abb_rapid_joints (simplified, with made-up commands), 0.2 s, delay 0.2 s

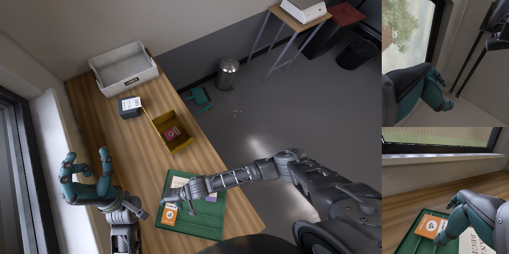R joints 22 30 -89 105 29 -31 36, 173 97 83, -41 29 -87, 59 81 -1, 53, tips 15 0 125, 15 93 126, 6 44 73, -10 40 65. L joints -31 5 -16 138 9 46 32, 346 147 595, 71 -46 54, 12 -67 -73, 25, tips 15 -19 124, 16 -75 126, 6 -44 74, -10 -40 66. Torso joints 757. Base. Head -22 68. Camera 213 -21 896, 35 -14 -93, -37 -93 0
T_ROB_R: MoveAbsJ [22.2,29.7,-89.5,104.7,28.8,-30.5,36.5], v10, fine, tool0;
T_ROB_R: g_MoveTo 53.4;
T_ROB_R: Set_thumb [15.1,0.0,125.1];
T_ROB_R: Set_index [14.7,93.0,125.9];
T_ROB_R: Set_middle [6.0,43.8,72.9];
T_ROB_R: Set_ring [-10.1,40.1,65.5];
T_ROB_L: MoveAbsJ [-31.0,5.0,-16.0,137.7,8.6,46.2,31.9], v10, fine, tool0;
T_ROB_L: g_MoveTo 24.7;
T_ROB_L: Set_thumb [15.1,-19.5,124.4];
T_ROB_L: Set_index [15.5,-74.6,125.5];
T_ROB_L: Set_middle [6.2,-43.7,73.9];
T_ROB_L: Set_ring [-10.2,-40.1,66.0];
Set_torso [757.3];
Set_base [0.0,0.0,0.0];
Set_head [-21.8,67.7];

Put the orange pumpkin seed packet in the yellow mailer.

T_ROB_R: MoveAbsJ [18.9,23.8,-91.7,95.3,25.8,-25.8,35.2], v200, fine, tool0;
T_ROB_R: g_MoveTo 57.4;
T_ROB_R: Set_thumb [15.2,-2.3,124.2];
T_ROB_R: Set_index [14.7,96.2,125.0];
T_ROB_R: Set_middle [6.0,43.5,74.4];
T_ROB_R: Set_ring [-10.1,40.2,65.8];
T_ROB_L: g_MoveTo 24.4;
T_ROB_L: Set_thumb [15.1,-19.6,124.6];
T_ROB_L: Set_index [15.0,-74.0,125.2];
T_ROB_L: Set_middle [6.2,-43.7,74.1];
T_ROB_L: Set_ring [-10.2,-40.2,65.7];
Set_base [0.2,0.0,0.0];
